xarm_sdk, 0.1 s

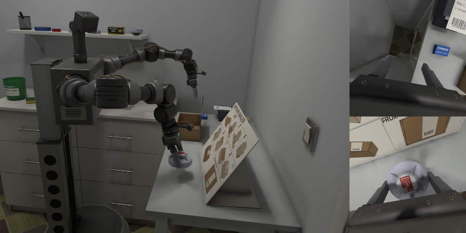R 529 -412 77, 31 -6 -95, -18 -98 0, 99. L 715 438 120, 26 -4 -97, -14 -99 0, 78. Base. Camera 415 -1416 628, 8 94 -34, 100 -7 4
right.set_servo_cartesian([529.2, -411.8, 77.3, 179.7, -18.4, -10.4])
right.set_gripper_position(761)
left.set_servo_cartesian([714.6, 437.7, 120.2, 179.7, -15.0, -8.3])
left.set_gripper_position(600)
base.move(0.0, 0.0, 0.0)

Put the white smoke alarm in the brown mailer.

right.set_servo_cartesian([534.1, -391.5, 128.2, 179.6, -18.3, -10.4])
right.set_gripper_position(734)
left.set_servo_cartesian([714.4, 438.1, 120.2, 179.7, -15.0, -8.3])
base.move(-0.1, 0.0, 0.0)
